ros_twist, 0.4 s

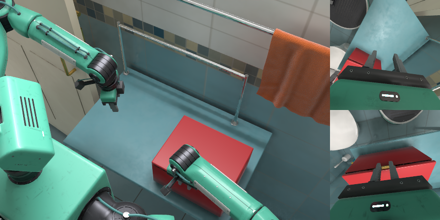R 375 -252 158, 9 1 -100, -2 100 1, 24. L 466 90 280, 14 1 -99, 86 50 12, 50. Base. Camera -87 -480 1328, 48 31 -82, 53 -85 -1

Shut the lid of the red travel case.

right_twist: {linear: {x: 0.001, y: -0.001, z: -0.013}, angular: {x: 0.00, y: 0.00, z: 0.00}}
right_gripper: {position: 0.016}
left_twist: {linear: {x: 0.000, y: 0.000, z: 0.000}, angular: {x: 0.00, y: 0.00, z: 0.00}}
left_gripper: {position: 0.050}
cmd_vel: {linear: {x: 0.000, y: 0.000}, angular: {z: 0.000}}
